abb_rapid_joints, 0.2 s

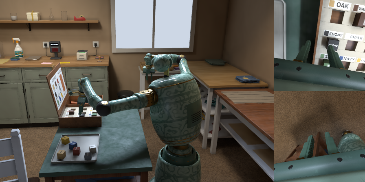R joints 144 44 -115 95 -111 111 -111, 584 -282 169, 9 -14 -99, -87 -50 -1, 30. L joints 100 86 -64 102 128 -127 106, 487 529 121, 12 14 -98, 73 -69 -1, 44. Torso joints 143. Base. Camera -907 1364 834, 67 -67 -33, -70 -71 1
T_ROB_R: MoveAbsJ [144.0,43.8,-114.6,94.8,-111.4,111.3,-110.8], vmax, fine, tool0;
T_ROB_R: g_MoveTo 29.7;
T_ROB_L: MoveAbsJ [99.7,85.5,-64.0,101.7,128.3,-127.3,105.8], vmax, fine, tool0;
T_ROB_L: g_MoveTo 44.0;
Set_torso [143.4];
Set_base [0.0,0.0,0.0];

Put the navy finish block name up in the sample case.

T_ROB_L: MoveAbsJ [98.3,92.7,-63.3,102.4,128.6,-123.0,92.2], vmax, fine, tool0;
Set_base [0.0,0.1,0.0];
